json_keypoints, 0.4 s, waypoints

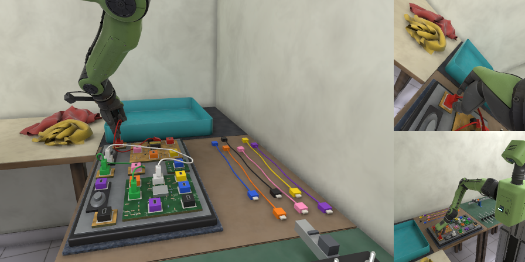R 329 -435 82, 1 -21 -98, 100 -8 2, 10, tips 15 29 125, 16 65 126, 6 43 74, -10 40 66. Base. Camera -524 -492 359, 92 -23 -32, -25 -97 -1
{"arm": {"points": [328.1, -409.3, 199.6, 314.0, -433.4, 81.9, 343.7, -435.9, 82.7], "thumb": [14.8, 29.3, 124.5], "index": [15.5, 64.9, 125.5], "middle": [6.1, 43.3, 74.2], "ring": [-9.9, 40.2, 65.6]}, "base": [0.0, 0.0, 0.000]}

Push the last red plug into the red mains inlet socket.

{"arm": {"points": [328.7, -406.4, 204.8, 318.3, -432.9, 87.7, 338.2, -434.6, 88.1], "thumb": [14.9, 36.7, 124.5], "index": [15.5, 56.6, 125.6], "middle": [6.0, 43.4, 74.5], "ring": [-9.9, 40.2, 65.7]}}
